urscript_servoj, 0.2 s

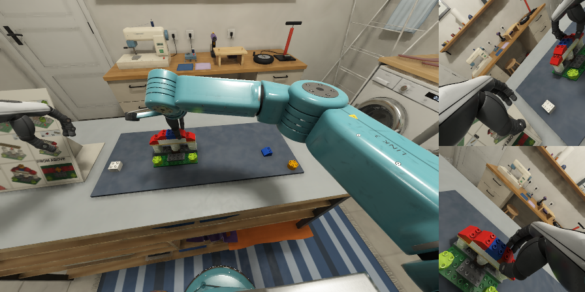R joints 99 -2 -87 79 51 -87 81, 563 82 979, 1 0 -100, 100 -1 1, 31, tips 15 23 124, 24 70 125, 7 70 125. L joints 121 82 -98 114 83 -67 24, 493 381 1042, 0 0 -100, -98 17 0, 42, tips 15 -19 124, 24 -75 125, 6 -75 125. Torso joints 261. Base. Head -7 47. Camera 166 -9 1316, 68 -8 -73, -12 -99 0
servoj([1.7240, -0.0318, -1.5112, 1.3703, 0.8958, -1.5126, 1.4113]) # right
rq_move(171) # right
set_thumb([0.015, 0.023, 0.124]) # right
set_index([0.024, 0.070, 0.125]) # right
set_middle([0.007, 0.070, 0.125]) # right
servoj([2.1107, 1.4286, -1.7142, 1.9839, 1.4572, -1.1629, 0.4196]) # left
rq_move(144) # left
set_thumb([0.015, -0.019, 0.124]) # left
set_index([0.024, -0.075, 0.125]) # left
set_middle([0.006, -0.075, 0.125]) # left
set_torso([0.261])
set_base([0.000, 0.000, 0.0000])
set_head([-0.1198, 0.8217])

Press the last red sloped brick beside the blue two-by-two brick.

servoj([1.7759, 0.0026, -1.4836, 1.4154, 0.9432, -1.5491, 1.4016]) # right
rq_move(143) # right
set_thumb([0.015, 0.016, 0.124]) # right
set_index([0.024, 0.077, 0.125]) # right
set_middle([0.007, 0.078, 0.125]) # right
servoj([2.1113, 1.4279, -1.7140, 1.9846, 1.4568, -1.1638, 0.4209]) # left
set_thumb([0.015, -0.018, 0.124]) # left
set_middle([0.006, -0.076, 0.125]) # left
set_head([-0.1173, 0.8219])
